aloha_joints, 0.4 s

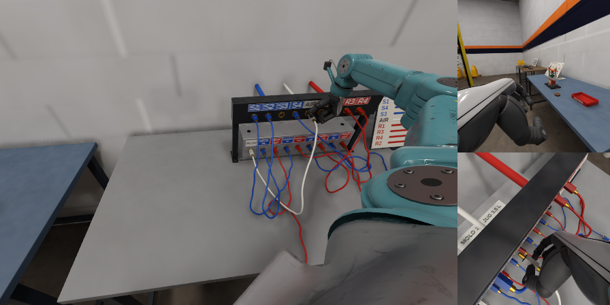R joints 64 89 -65 56 96 -77 96, 363 -708 1049, 51 44 -74, -42 -63 -66, 4, tips 19 33 106, 20 59 107, 7 45 62. L joints -32 38 38 134 22 -50 79, 394 475 1063, 67 -21 -71, -52 -81 -25, 17, tips 17 -25 106, 17 -70 107, 6 -44 74. Torso joints 387. Base. Head -42 42. Camera 106 -56 1450, 55 -50 -67, -67 -74 0
[-0.562, 0.668, 0.659, 2.340, 0.384, -0.871, 1.376, 0.17, 0.017, -0.025, 0.106, 0.017, -0.070, 0.107, 0.006, -0.044, 0.074, 1.120, 1.549, -1.133, 0.972, 1.670, -1.352, 1.683, 0.04, 0.019, 0.033, 0.106, 0.020, 0.059, 0.107, 0.007, 0.045, 0.062, 0.387, 0.000, 0.000, 0.000, -0.731, 0.734]

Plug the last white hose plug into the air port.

[-0.562, 0.668, 0.658, 2.340, 0.384, -0.871, 1.376, 0.17, 0.017, -0.025, 0.106, 0.017, -0.070, 0.108, 0.006, -0.043, 0.074, 1.131, 1.525, -1.122, 0.934, 1.656, -1.366, 1.665, 0.00, 0.019, 0.042, 0.102, 0.020, 0.048, 0.101, 0.007, 0.045, 0.062, 0.387, 0.000, 0.000, 0.000, -0.728, 0.734]
